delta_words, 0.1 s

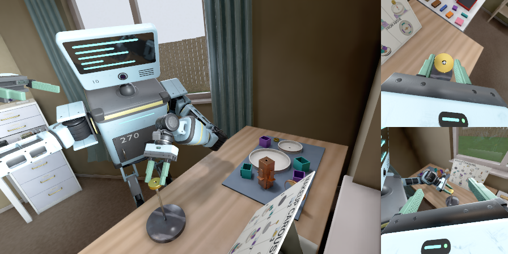R -428 42 468, 94 34 1, 3 -6 -100, 110. L -175 378 454, -25 68 -69, -94 0 34, 46. Base. Camera 589, -6 40 91, 99 14 0

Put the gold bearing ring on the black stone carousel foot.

R right 0 L left 1 down 12 away 1 tipleft 1 close 5 B500500500
